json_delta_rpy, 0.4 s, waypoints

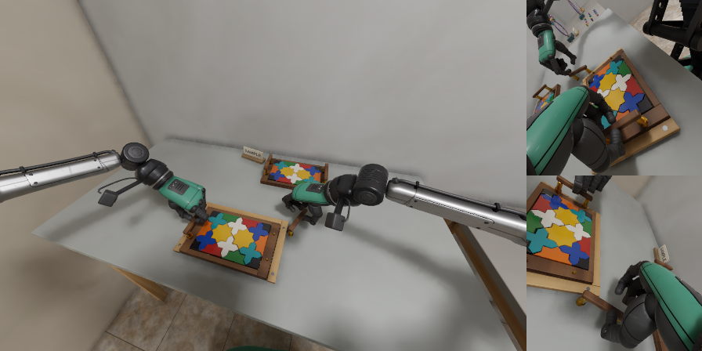R 461 -54 50, 5 7 -100, 55 83 8, 14, tips 17 26 106, 17 67 107, 6 44 74, -10 40 66, -22 39 59. L 420 234 46, 1 -5 -100, 17 98 -5, 3, tips 18 -34 106, 19 -57 108, 7 -45 63, -10 -42 56, -22 -42 51. Base. Head 6 33. Camera 152 9 466, 75 9 -66, 10 -99 -1

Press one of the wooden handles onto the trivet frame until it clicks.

{"right": {"position": {"x": -0.1, "y": -0.1, "z": 0.0}, "thumb": {"thumb_x": 0.0, "thumb_y": -0.1, "thumb_z": 0.0}, "index": {"index_x": 0.0, "index_y": 0.1, "index_z": -0.1}, "middle": {"middle_x": 0.0, "middle_y": 0.0, "middle_z": 0.3}, "ring": {"ring_x": 0.0, "ring_y": 0.0, "ring_z": 0.3}, "little": {"little_x": 0.2, "little_y": 0.0, "little_z": -0.2}}, "left": {"position": {"x": 0.2, "y": 0.0, "z": -2.2}, "grip": 0.00, "thumb": {"thumb_x": 3.0, "thumb_y": -21.0, "thumb_z": -13.0}, "index": {"index_x": 4.8, "index_y": 20.0, "index_z": -14.0}, "middle": {"middle_x": 0.0, "middle_y": 0.8, "middle_z": 0.5}, "ring": {"ring_x": -0.2, "ring_y": -0.2, "ring_z": -0.1}, "little": {"little_x": 0.4, "little_y": 0.0, "little_z": -0.2}}, "base": {"forward": 0.0, "left": 0.2, "turn_left": 0.0}, "head": {"pan": -0.1, "tilt": 0.0}}
